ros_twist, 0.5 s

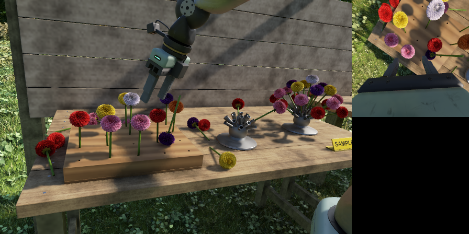R 558 62 214, 38 5 -92, 2 -100 -4, 64. Base. Camera 205 537 349, 49 -82 -30, -84 -53 8

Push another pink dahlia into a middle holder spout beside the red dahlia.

twist: {linear: {x: 0.006, y: 0.016, z: -0.014}, angular: {x: 0.00, y: 0.00, z: 0.02}}
gripper: {position: 0.064}
cmd_vel: {linear: {x: 0.000, y: 0.000}, angular: {z: 0.000}}
